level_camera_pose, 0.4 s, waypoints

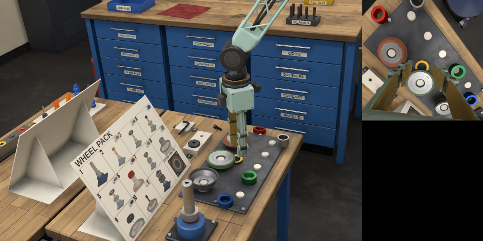R 117 910 1363, 0 100 0, 23 0 -97, 64. Camera 977, -5 50 86, 100 9 0
R529728591500600500523500403064

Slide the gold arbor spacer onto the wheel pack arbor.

R530738591499600500522500403064
